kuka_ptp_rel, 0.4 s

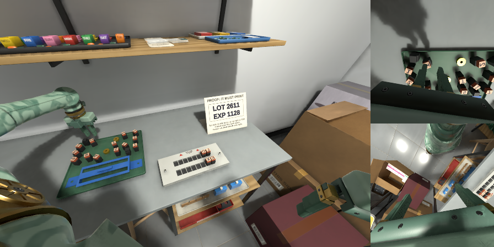R joints 109 55 -80 138 -114 121 -137, 328 -199 1057, -1 0 -100, 0 100 0, 110. L joints 22 87 -25 68 120 -93 -143, 359 682 886, 0 -1 -100, 52 -86 1, 26. Torso joints 298. Base. Head 26 40. Camera 158 37 1343, 69 33 -64, 43 -90 0

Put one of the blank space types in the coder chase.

L: PTP_REL {A1 0.40, A2 -2.31, A3 0.28, A4 -9.69, A5 -0.41, A6 -0.21, A7 -2.97}
